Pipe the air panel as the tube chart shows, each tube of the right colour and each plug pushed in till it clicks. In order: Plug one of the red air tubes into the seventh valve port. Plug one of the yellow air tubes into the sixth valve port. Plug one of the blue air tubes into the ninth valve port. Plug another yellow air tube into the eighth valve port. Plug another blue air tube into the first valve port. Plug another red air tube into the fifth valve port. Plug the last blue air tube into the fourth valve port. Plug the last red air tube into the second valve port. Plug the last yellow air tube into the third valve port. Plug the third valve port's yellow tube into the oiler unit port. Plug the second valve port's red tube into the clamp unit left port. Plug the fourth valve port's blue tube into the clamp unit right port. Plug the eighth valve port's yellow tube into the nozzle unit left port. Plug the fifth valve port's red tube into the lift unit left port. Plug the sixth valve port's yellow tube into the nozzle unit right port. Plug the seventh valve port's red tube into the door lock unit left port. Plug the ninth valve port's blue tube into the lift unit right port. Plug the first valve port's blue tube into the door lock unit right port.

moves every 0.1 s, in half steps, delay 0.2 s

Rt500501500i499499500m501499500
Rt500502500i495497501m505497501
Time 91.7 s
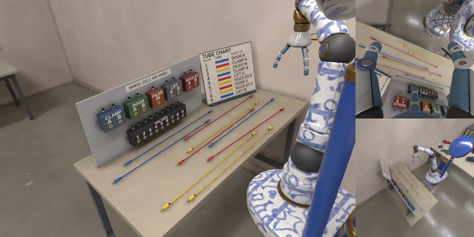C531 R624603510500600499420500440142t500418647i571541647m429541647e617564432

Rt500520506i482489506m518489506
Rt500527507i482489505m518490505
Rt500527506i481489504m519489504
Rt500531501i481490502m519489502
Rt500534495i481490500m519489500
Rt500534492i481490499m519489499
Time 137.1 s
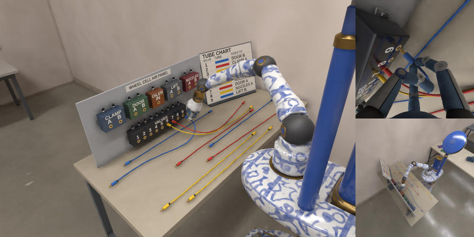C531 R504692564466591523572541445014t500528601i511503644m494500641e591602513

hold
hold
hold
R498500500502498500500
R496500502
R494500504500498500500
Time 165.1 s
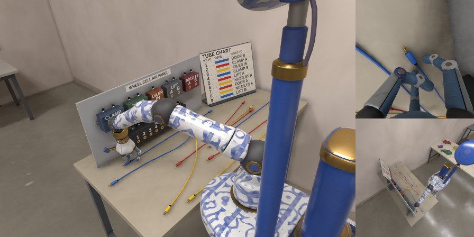C531 R426705492504598517524483596038t500528602i523513646m478513646e483607438

Ri492496501
hold
Rm505497500
Rm502498500
Rm500500501
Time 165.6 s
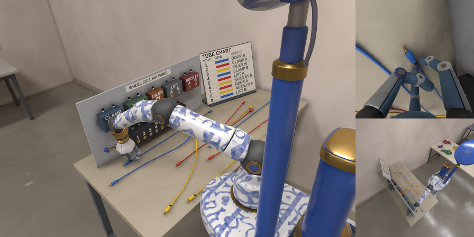C531 R426704492504598517524482596028t500528602i516510647m484510647e483607438

Ri501499500m499500501
Ri501499501m498500501
Ri502499501
Rm497500502
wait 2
Ri485491492m514491494
Ri484491491m516490491
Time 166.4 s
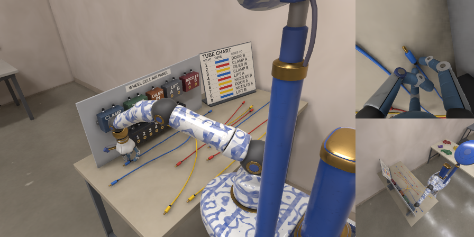C531 R426704492504598517524482596028t500528602i516509648m484510648e483607438

hold
Ri491496495m510494494
Rm511495493
Rm512494492
Rt500500498m513494492
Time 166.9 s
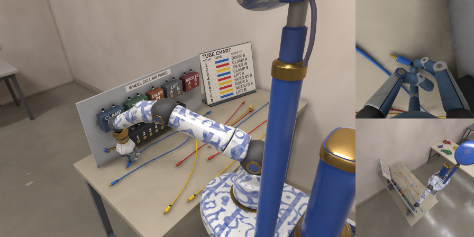C531 R426705492504598517524483596015t500528602i508500643m491503644e483608439

Rm513494491
Rm513493491
hold
Rm514493490
hold
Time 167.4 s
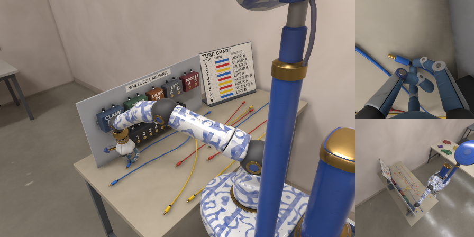C531 R426705492504598517524483596014t500528600i508498642m491500643e483608439

Rt500500501m514493490
Rt500500502m514493490
hold
R502496498m514493490
R511480489t500500498
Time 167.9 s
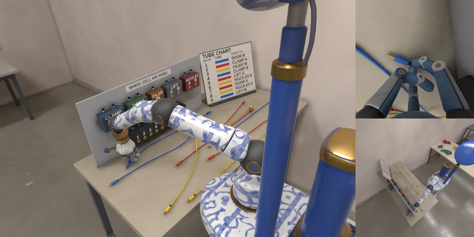C531 R426705492504598517524483596014t500528602i508497642m492499642e483608439

R527462478498504502500i491503497
R544462463494516502500
R553474453490526505500
R555488451488530505500
R555496455486532505500t500500501
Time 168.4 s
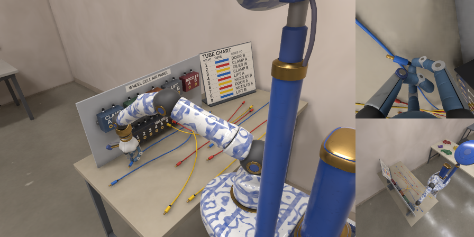C531 R433699486503599514531486594014t500528600i508496642m492498642e487597435

R554500457486534505500
R550502459486532505500t500500502
R542512465488522503500
R533522474492514500500
R523528483496508500500t500500498
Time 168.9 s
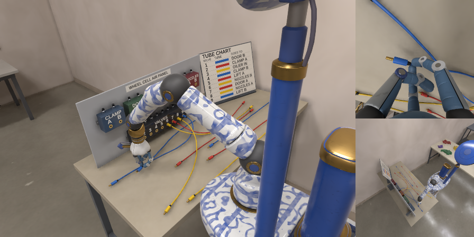C531 R448699473500600502558499581014t500528602i508496642m492498642e495583432

R515528487
R508518494
hold
Rm513494490
Rt500500501
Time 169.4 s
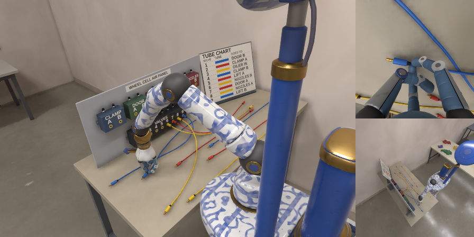C531 R451704470499600500561500579014t500528600i508496642m492498642e495583432

hold
Rt500500502
hold
Ri508513505m494509503
Rt500500498i509514505m491511505
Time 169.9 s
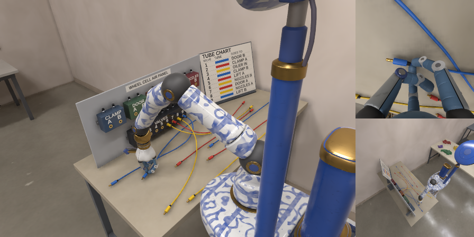C531 R451704470499600500561500579014t500528602i508496642m492498642e495583432

Ri509513504m490510504
hold
Ri505503501m496503501
Ri503501501m495504502
Rt500500501i502501501m495504502
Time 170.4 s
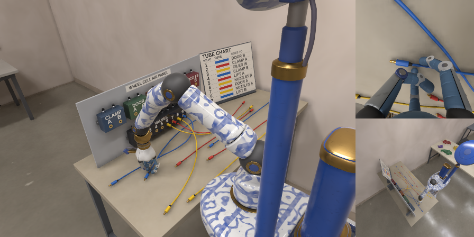C531 R451704470499600500561500579029t500528600i517510646m483509646e495583432

Rm494505503
Rt500500502i501500501
Ri500500501
Ri499500500m496502502
Ri498499499m497501502
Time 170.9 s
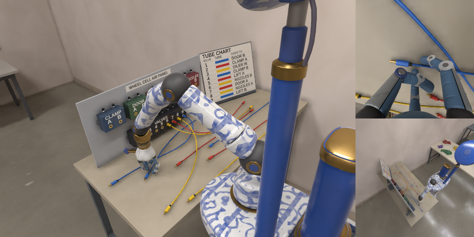C531 R451704470500600500561500579032t500528602i518511647m481511647e495583432

Rm498500501
R502494500m499499501
R500470500i501500500m500499500
R500442502498498502500i501500500
R504430506488494507500m502500499
R507432514479490511500
R509448519473486516500
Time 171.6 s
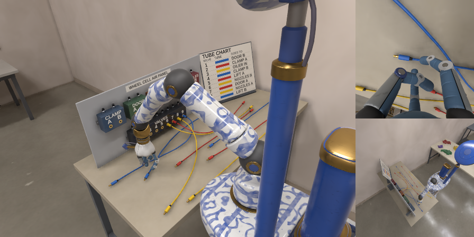C531 R451695470498600499560502580032t500528602i518510646m481510647e498579431

R509464521471484518500
R509474521469484520500
R509482521469484518500
R507492524469482518500
R507504524467482518500
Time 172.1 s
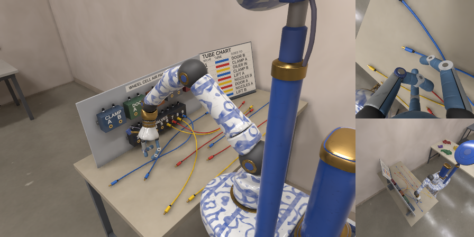C531 R453684475486595473547530583031t500528602i518510646m482511647e509576443

R509516523467484516500
R507526520469486514500
R502542508471486514500
R498552492475488512500
R495548480484494507500
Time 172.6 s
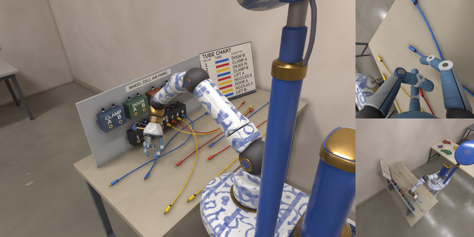C531 R455689479480579442527561574031t500528602i518510646m482511647e512594463

R493534478
R495516486500500500500
hold
R500500500
hold
